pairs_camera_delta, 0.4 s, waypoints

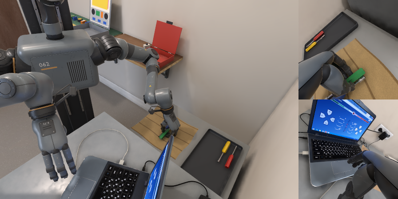R -254 169 529, -7 76 65, 47 60 -65, 96, tips 17 -13 122, 29 106 123, 6 107 125, -18 107 121. L 89 177 930, -25 63 74, -74 -62 27, 14, tips 16 -30 124, 25 -61 125, 6 -60 124, -14 -43 57. Base. Camera 753, 6 -76 -65

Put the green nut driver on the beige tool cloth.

R: position x=+0 y=+0 z=+0 | L: position x=+10 y=-15 z=-16 rotation rx=-0.5 ry=+0.1 rz=-0.2 grip=+7 thumb thumb_x=+1 thumb_y=+2 thumb_z=-1 index index_x=+0 index_y=-5 index_z=-1 middle middle_x=+0 middle_y=-7 middle_z=+0 ring ring_x=+0 ring_y=+2 ring_z=+8 | base forward=+0 left=+0 turn_left=+0.0
